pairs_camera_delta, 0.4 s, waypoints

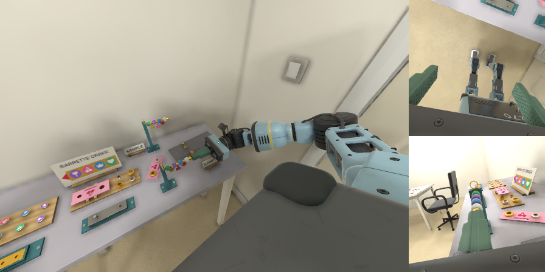R -36 78 519, -87 32 -37, -49 -58 65, 0. L -262 78 77, 0 76 65, 80 -39 45, 110. Base. Head -37 40. Camera 1349, 0 -76 -65

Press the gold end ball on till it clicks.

R: position x=+0 y=+0 z=-1 rotation rx=+0.0 ry=-0.2 rz=-0.2 | L: position x=-1 y=+0 z=+0 rotation rx=+0.0 ry=+0.0 rz=+0.0 | base forward=+0 left=+0 turn_left=+0.0 | head pan=+0.1 tilt=-0.1
